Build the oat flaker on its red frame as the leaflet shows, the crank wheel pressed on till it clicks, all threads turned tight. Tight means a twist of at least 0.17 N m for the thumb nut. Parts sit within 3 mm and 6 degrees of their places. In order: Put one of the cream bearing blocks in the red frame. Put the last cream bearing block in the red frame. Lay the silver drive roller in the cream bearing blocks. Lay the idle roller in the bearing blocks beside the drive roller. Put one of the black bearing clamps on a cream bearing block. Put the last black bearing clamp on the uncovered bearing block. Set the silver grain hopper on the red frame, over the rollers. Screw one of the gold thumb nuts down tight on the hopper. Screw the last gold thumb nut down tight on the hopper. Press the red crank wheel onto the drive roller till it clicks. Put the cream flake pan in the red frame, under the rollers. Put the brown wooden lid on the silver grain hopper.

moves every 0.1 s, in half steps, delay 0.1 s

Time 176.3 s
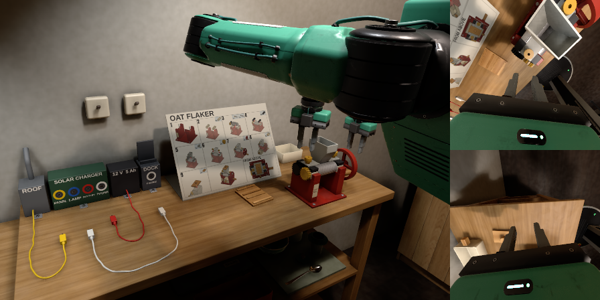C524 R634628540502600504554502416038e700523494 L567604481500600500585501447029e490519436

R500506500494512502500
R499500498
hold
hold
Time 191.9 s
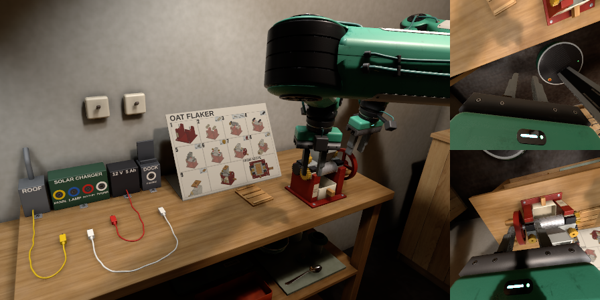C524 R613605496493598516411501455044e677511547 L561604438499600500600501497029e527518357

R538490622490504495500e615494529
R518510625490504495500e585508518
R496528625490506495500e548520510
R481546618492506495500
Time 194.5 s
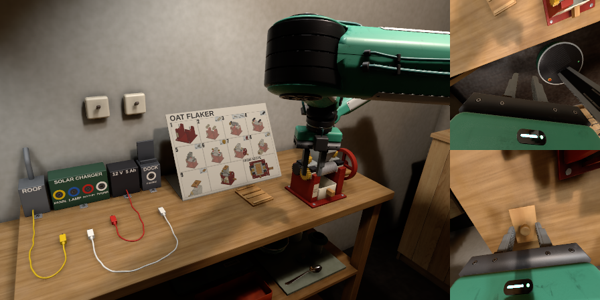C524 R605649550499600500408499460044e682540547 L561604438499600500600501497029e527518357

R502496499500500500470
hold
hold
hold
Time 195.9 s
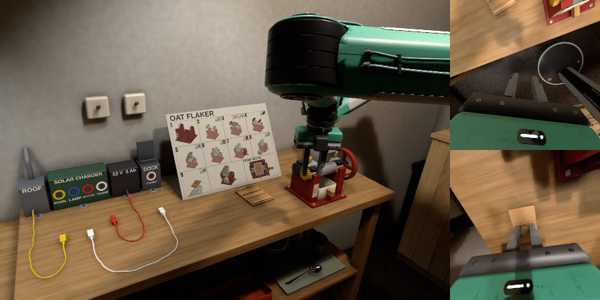C524 R605645550500600500408500460020e683535549 L561604438499600500600501497029e527518357

R496380482e519436510
R494376470e515436507
R488378460500498500500e507438502 Le499498504
R482388445500496500500e495444498
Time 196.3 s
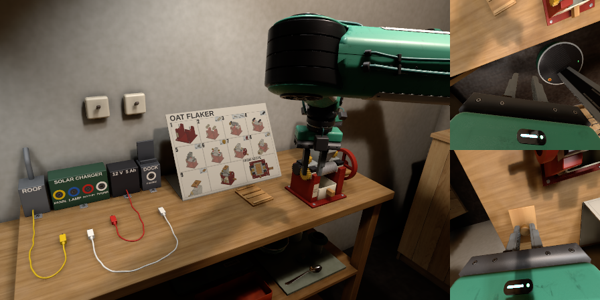C524 R604623547499600500408499460020e687524550 L561604438499600500600501497029e527518357

R477394432499496498500e480448492
R473406420499496498500
R468416412500496500500
R466430400500494500500
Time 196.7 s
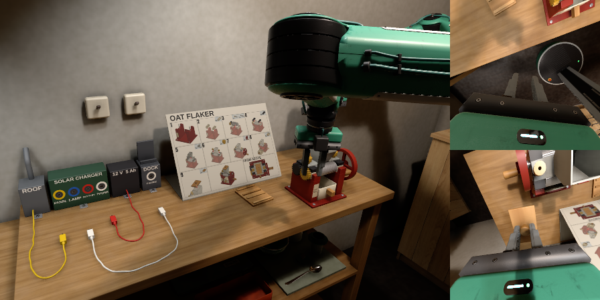C524 R598598531500600500410500457020e683509548 L561604438499600500600501497029e527517357

R463446392500494500500e438470476
R462470388500496500500e427476469
R462488390498494501500e424488466
R473508418e442506474
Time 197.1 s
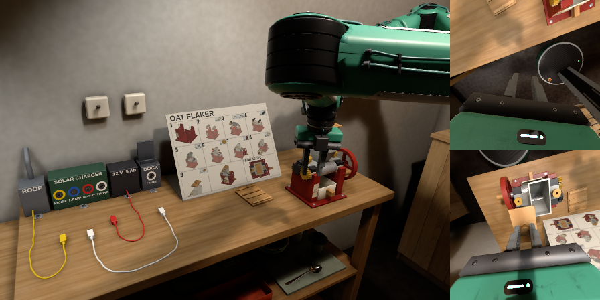C524 R590589510500600500411500454020e673504544 L561604438499600500600501497029e527517358

R485518452500498500500e463518486
R497518480e481518494
R502510495e490510497
R504506499e498508501
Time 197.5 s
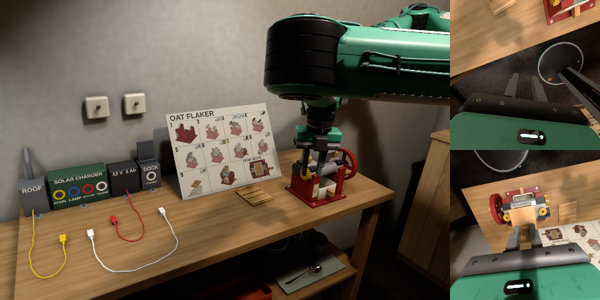C524 R586592498500600500412500452020e664506540 L561604438499600500600501497029e527517357

Re497502499
hold
hold
hold
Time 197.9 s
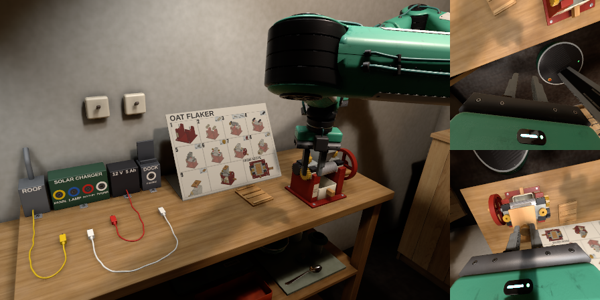C524 R586593498500600500412500452020e663506540 L561604438499600500600501497029e527517357

hold
R503510503
R503520503
R503516501
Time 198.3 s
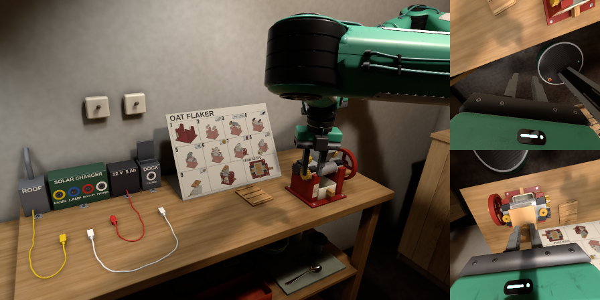C524 R586595498500600500412500452020e663508540 L561604438499600500600501497029e527517357

R503506501500500500500
hold
hold
hold
R502502499
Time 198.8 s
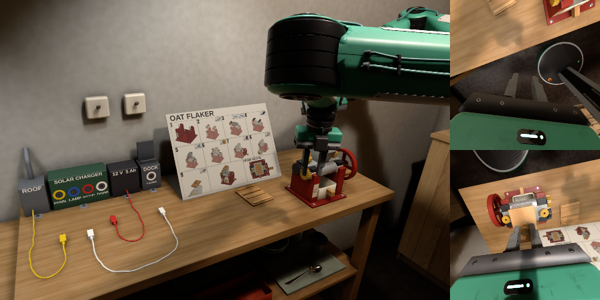C524 R586596498500600500412500452020e663508540 L561604438499600500600501497029e527517357

R502506499
R502510499
R504510501
R504508499
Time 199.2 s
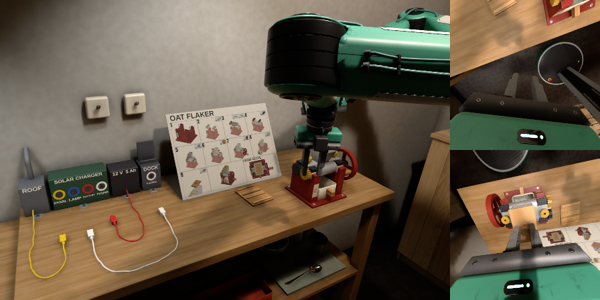C524 R586598498500600500412500452020e663510540 L561604438499600500600501497029e527517357

R504506499
R504504499499500498500
hold
hold
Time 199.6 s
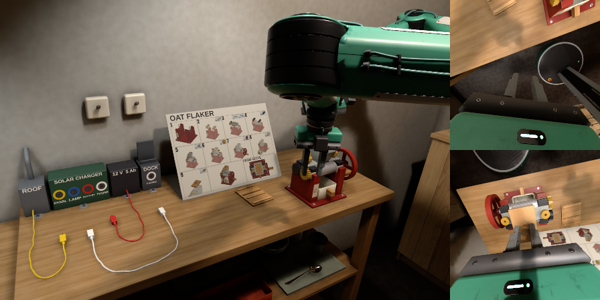C524 R586599498501600500412501452020e662510540 L561604438499600500600501497029e527517357

hold
R503498501500500500518
hold
hold
hold
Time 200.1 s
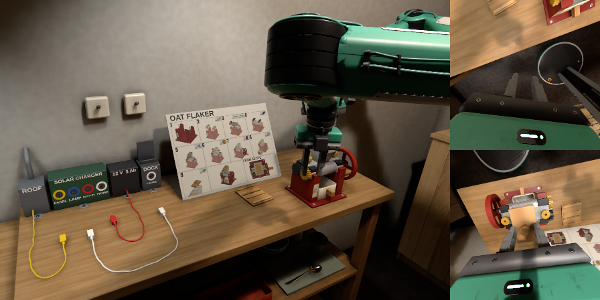C524 R586599498501600500412501452038e662510540 L561604438499600500600501497029e527517357

R504484499
R504460499
R511440494
R524434485e520460503
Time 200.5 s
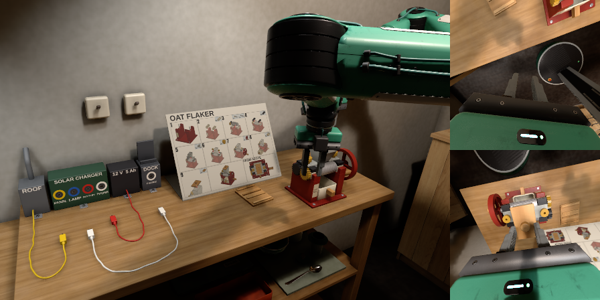C524 R587592498501600500412501452038e664507541 L561604438499600500600501497029e527517357

R545436473e527458505
R568446458500500500500e535464509
R572462457e536474510
R557476464e524482506
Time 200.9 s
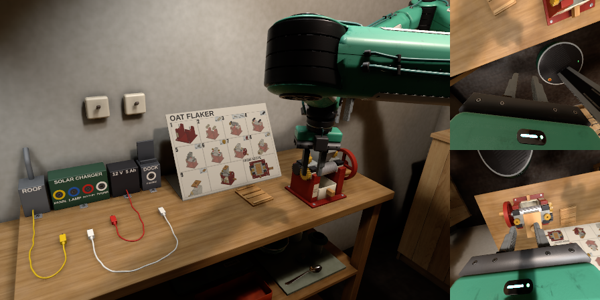C524 R599580490500600500412500452038e672498542 L561604438499600500600501497029e527517357

R535488479
R516496490
hold
hold
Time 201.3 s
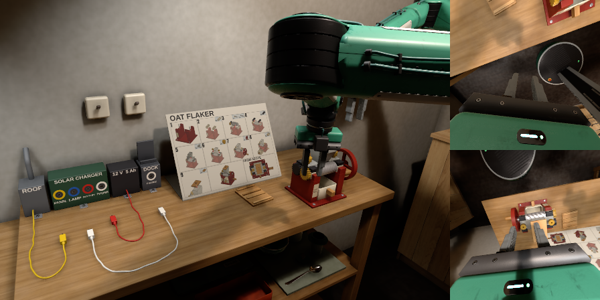C524 R603579488501600500412500452038e673497543 L561604438499600500600501497029e527517358

hold
hold
hold
hold
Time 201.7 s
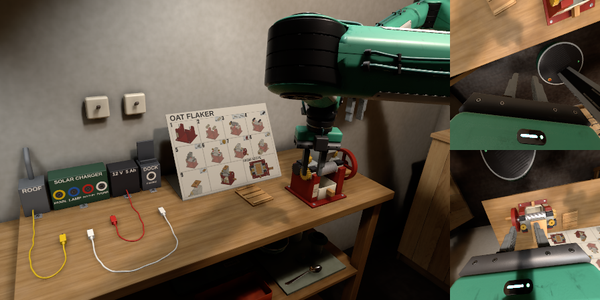C524 R603579488501600500412501452038e673497543 L561604438499600500600501497029e527517358

hold
hold
hold
hold
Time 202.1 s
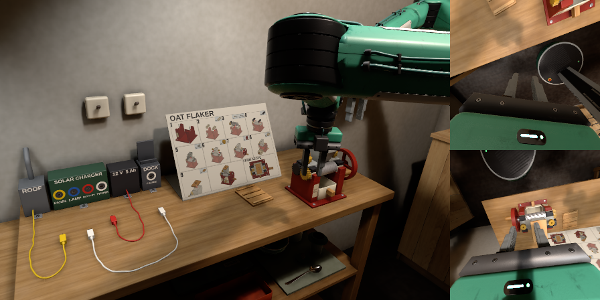C524 R603579488501600500412501452038e673497542 L561604438499600500600501497029e527517358

done
